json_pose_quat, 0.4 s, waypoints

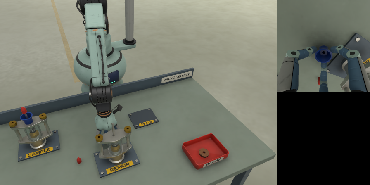R 494 -123 825, 0 0 -100, 100 -2 0, 42, tips 0 -30 146, 25 15 145, -24 14 145. Base. Camera 1126 -243 1566, -73 31 -61, 40 92 0
{"arm": {"position": [0.494, -0.123, 0.825], "rotation": [0.003, 0.715, 0.699, 0.001], "gripper": 0.042, "thumb": [0.000, -0.030, 0.146], "index": [0.025, 0.015, 0.145], "middle": [-0.024, 0.014, 0.145]}, "base": [0.000, 0.000, 0.000]}

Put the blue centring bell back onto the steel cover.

{"arm": {"position": [0.494, -0.123, 0.816], "gripper": 0.048, "thumb": [0.000, -0.032, 0.147], "index": [0.028, 0.016, 0.146], "middle": [-0.028, 0.016, 0.146]}}
